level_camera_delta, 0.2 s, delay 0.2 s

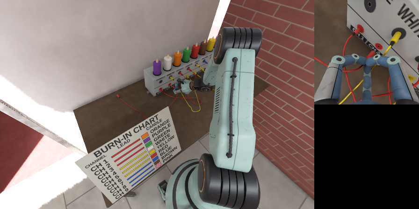R 131 677 634, -59 67 45, 62 2 78, 0, tips 0 -9 133, 5 3 130, -8 6 134. Base. Head -28 54. Camera 749, 0 81 59, 100 0 0

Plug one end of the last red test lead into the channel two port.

R494522524503500499506t500515488i485491487m518488482 B500500500
